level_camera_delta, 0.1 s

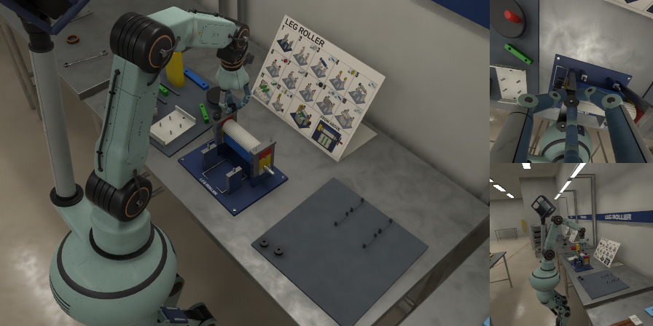R -36 1035 1136, 0 100 0, 44 0 -90, 18, tips 0 -16 145, 15 7 145, -15 10 146. Base. Camera 2076, 0 75 66, 100 0 0

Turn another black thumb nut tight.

R499500499500529500485t501517491i472499485m519477484 B500500500
